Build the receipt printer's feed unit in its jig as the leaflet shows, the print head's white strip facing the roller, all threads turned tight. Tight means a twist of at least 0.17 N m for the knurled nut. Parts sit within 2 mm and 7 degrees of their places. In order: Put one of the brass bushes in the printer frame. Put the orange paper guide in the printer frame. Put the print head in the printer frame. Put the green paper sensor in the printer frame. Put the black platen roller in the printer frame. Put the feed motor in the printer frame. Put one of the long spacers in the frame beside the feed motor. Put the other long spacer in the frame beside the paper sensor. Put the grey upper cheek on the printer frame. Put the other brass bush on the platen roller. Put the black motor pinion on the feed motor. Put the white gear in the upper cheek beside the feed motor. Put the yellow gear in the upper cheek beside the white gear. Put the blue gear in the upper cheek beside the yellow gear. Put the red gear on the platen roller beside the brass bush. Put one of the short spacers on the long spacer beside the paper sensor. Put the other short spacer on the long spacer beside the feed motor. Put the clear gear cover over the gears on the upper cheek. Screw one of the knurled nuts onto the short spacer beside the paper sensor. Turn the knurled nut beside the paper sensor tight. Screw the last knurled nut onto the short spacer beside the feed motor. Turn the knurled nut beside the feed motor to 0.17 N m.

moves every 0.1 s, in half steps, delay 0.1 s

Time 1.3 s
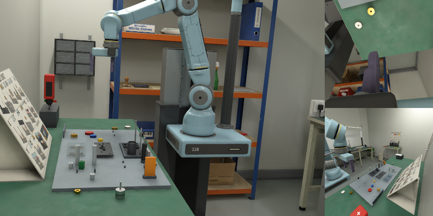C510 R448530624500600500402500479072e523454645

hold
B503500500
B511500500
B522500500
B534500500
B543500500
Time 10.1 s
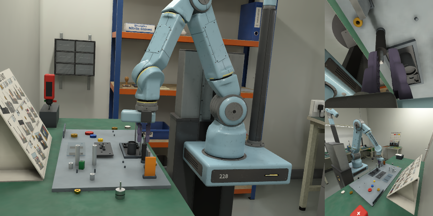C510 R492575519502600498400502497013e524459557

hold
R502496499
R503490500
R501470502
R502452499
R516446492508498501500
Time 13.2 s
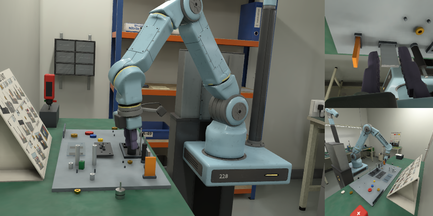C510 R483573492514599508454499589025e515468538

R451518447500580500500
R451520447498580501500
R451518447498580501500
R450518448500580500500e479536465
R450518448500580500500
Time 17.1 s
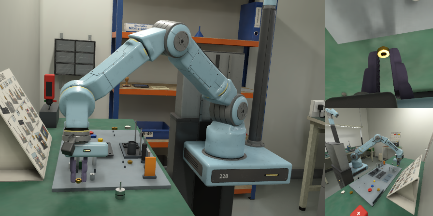C510 R451585462504599485596500527014e505492511

R530464605502452499500
R530478615502448499500
R533486618502444499500e505450584
R533490618500444500500
R531490619500444500500
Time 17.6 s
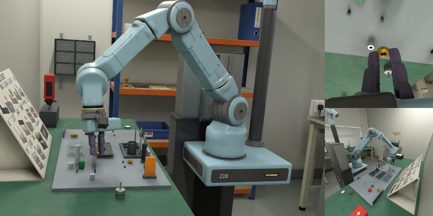C510 R459576490510599488576500565014e508476531

R531490619502444499500
R532492621502444499500
R533492618502446499500
R534492620502446499500
R531494619500444500500
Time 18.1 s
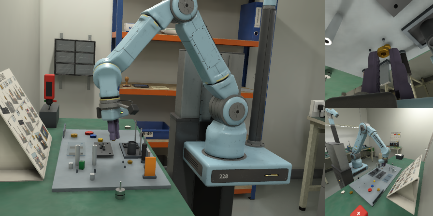C510 R468574521515599495534500594014e513466550

R530498618500444500500e524478561
R528514612503450500500e512488552
R525530599503456500500
R519538567500468500500
R510536534500484500500
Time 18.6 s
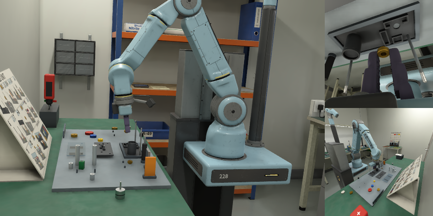C510 R476576552516599502486500599014e517462564

R503524513
hold
hold
hold
R500518500
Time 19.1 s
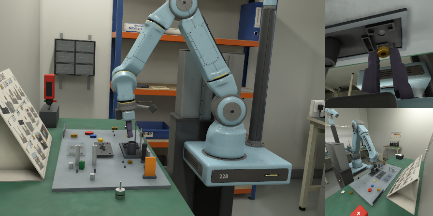C510 R477581556516599503479500598014e514463565

R500534500
R500536500
R500526500
R500518500
R500514500
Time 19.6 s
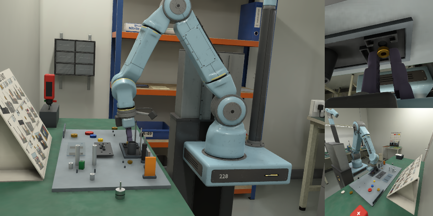C510 R478588556516599503479500598014e509466565

R500510500
R499508498
hold
R500502500
hold
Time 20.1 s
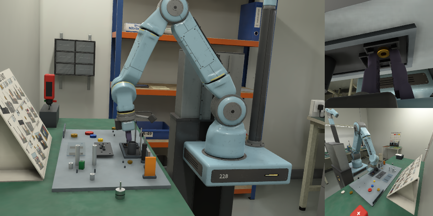C510 R477590556516599504479500598014e507468564

hold
R500502500500498500510
R500502500500498500505
hold
hold
hold
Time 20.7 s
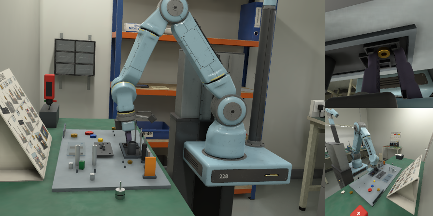C510 R477590556516599504478500598019e507468564

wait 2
R502498499
R502482496
R502456493
R505432478
R513414450500500503500
R521406428498500504497
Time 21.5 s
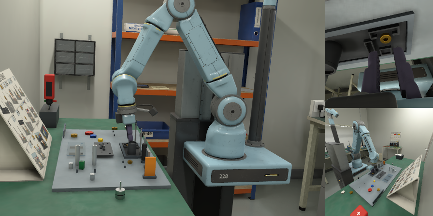C510 R478581554515599504478500598019e514463564

R525408420498500504500
R526426412499500506500
R528458402499500506500
R530488392498500507500e510500474
R532512385498500507500
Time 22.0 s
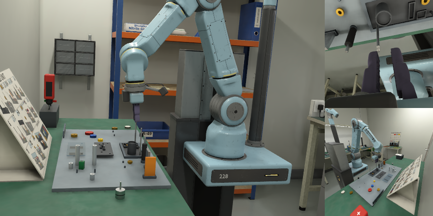C510 R484561531510599503478499598016e533455558

R534526381498500507500
R534530378498500507500
R533532382496500508500
R532532388496500508500
R527534410
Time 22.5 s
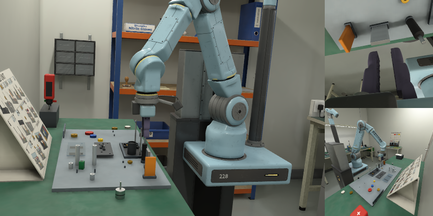C510 R493567500503600502478499598016e529459544

R515536446
R505530475498500501500
R501514492
hold
hold
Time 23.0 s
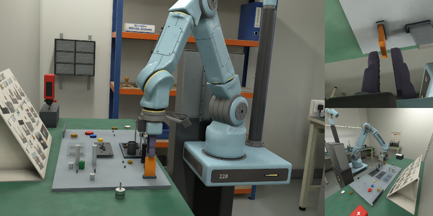C510 R497574486500600501478499598016e526464533

hold
hold
R501514502
R501526502e485510491
R500526500e484512493
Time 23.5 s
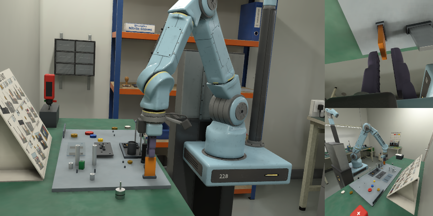C510 R497576486500600501478499598016e526464533

R498518501
R501510502
R500508503
hold
hold
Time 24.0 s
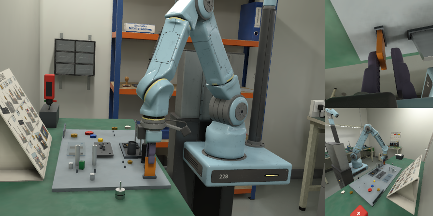C510 R497580486500600501478499598016e523466532

R500500500500500500484
hold
hold
hold
hold
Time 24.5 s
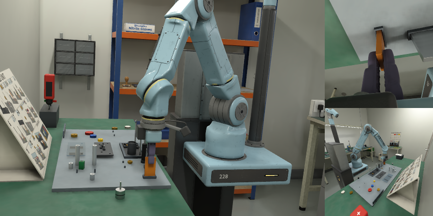C510 R497580486500600501478499598006e523466532

hold
hold
hold
R498476501
R498448507
R493420526
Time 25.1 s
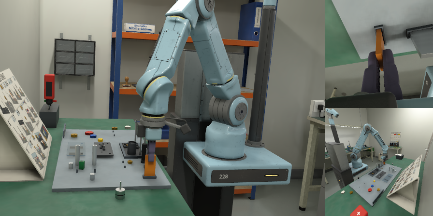C510 R496577487500600501478499598006e524466533

R488410549
R484414568
R480430579
R475450593
R471462607
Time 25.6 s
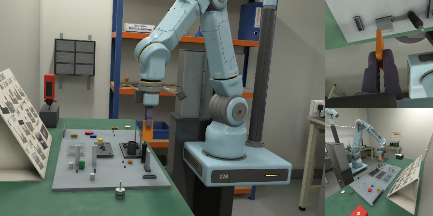C510 R492556503500600500478500598006e536456549

R471470612
R471474612
R474486607
R477506594
R480544579
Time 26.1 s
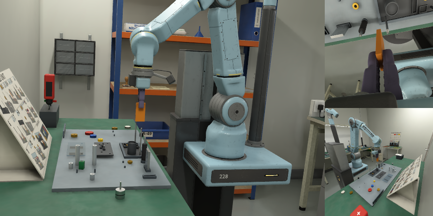C510 R485549532500600500479500598006e546452561

R479576569
R481592565e431516508
R484590560
R490574542
R497554518
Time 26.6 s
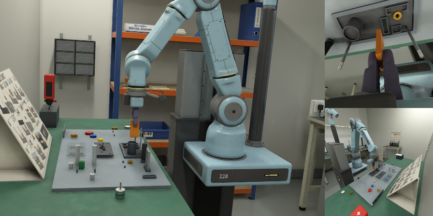C510 R481570550501600500478500598006e533455563

R499528506
hold
hold
hold
R500504500
R500510500
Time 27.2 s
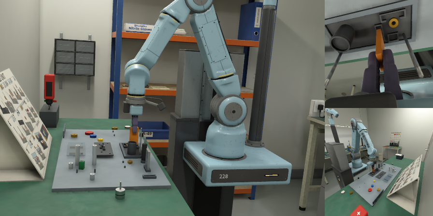C510 R481575551501600500478500598006e527457563

R499512498
R499512498
R500510500
R501508502
R500508500
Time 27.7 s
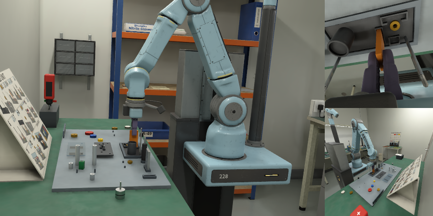C510 R481578551501600500478500598006e524458562

R500508500
hold
hold
R500502500500500500510
R500502500500500500507
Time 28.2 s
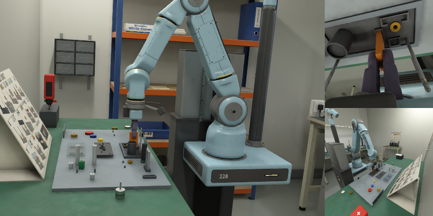C510 R481579551500600500478500598006e523459562

hold
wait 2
R500498500
R502492499
R502472499
R500450500
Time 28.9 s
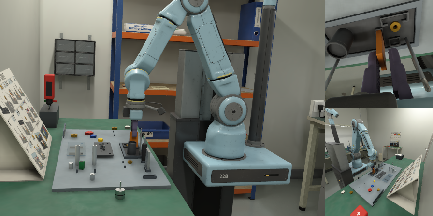C510 R481579551500600500478500598013e523459562

R499426498
R501416492
R509430470
R517456445500500500530
R524476416
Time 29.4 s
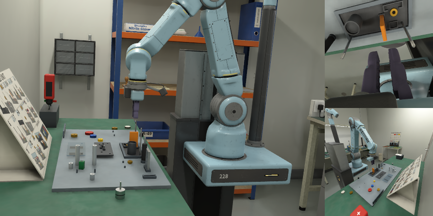C510 R482561548500600500479500598013e539453563

R530486395
R532496385
R532504388
R533518390e472512463
R530534395
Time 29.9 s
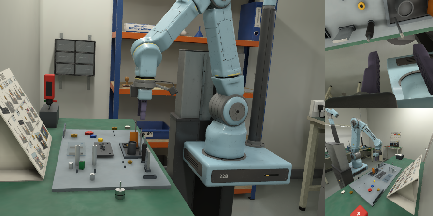C510 R489557521500600501479499598043e540453556

R526552409
R523562427
R513560456
R505548481
R502526496
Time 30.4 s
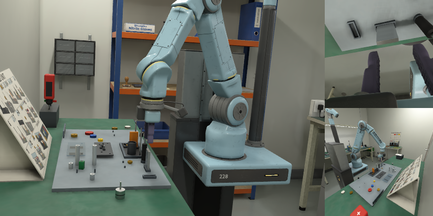C510 R495571499500600501478499598043e530459543

R500508500
hold
hold
R500500500
hold
R500508500
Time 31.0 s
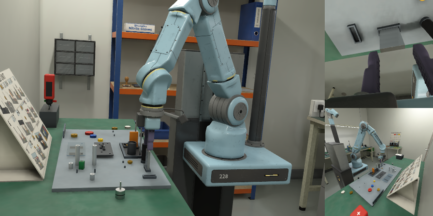C510 R495574499500600501479499598043e528461541

R500520500
R500526500
R500520500
R498512501
R500510503
